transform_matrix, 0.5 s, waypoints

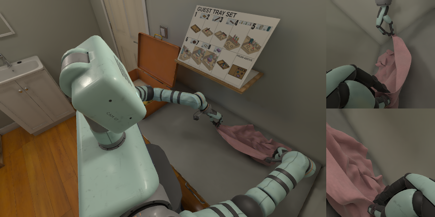R 658 -146 97, 5 3 -100, 81 59 6, 0, tips 19 38 102, 18 47 106, 6 42 104. L 512 135 132, 13 -9 -99, -79 60 -15, 0, tips 15 -42 102, 20 -50 106, 3 -44 104. Base. Camera 68 -251 836, 23 66 -72, 91 -40 -7
right matrix: -0.586 0.808 0.050 0.658 0.810 0.586 0.031 -0.146 -0.004 0.059 -0.998 0.097; gripper: 0.000; thumb: 0.019 0.038 0.102; index: 0.018 0.047 0.106; middle: 0.006 0.042 0.104
left matrix: -0.606 -0.785 0.126 0.512 -0.795 0.600 -0.087 0.135 -0.007 -0.153 -0.988 0.132; gripper: 0.000; thumb: 0.015 -0.042 0.102; index: 0.020 -0.050 0.106; middle: 0.003 -0.044 0.104
base: 0.000 0.000 0.000

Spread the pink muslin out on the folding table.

right matrix: -0.505 0.846 0.173 0.612 0.863 0.497 0.090 -0.153 -0.010 0.195 -0.981 0.154; thumb: 0.019 0.070 0.081; index: 0.015 0.019 0.090; middle: 0.004 0.032 0.098
left matrix: -0.605 -0.770 0.202 0.505 -0.796 0.588 -0.144 0.142 -0.008 -0.248 -0.969 0.177; thumb: 0.015 -0.052 0.097; index: 0.017 -0.034 0.100; middle: 0.003 -0.041 0.103
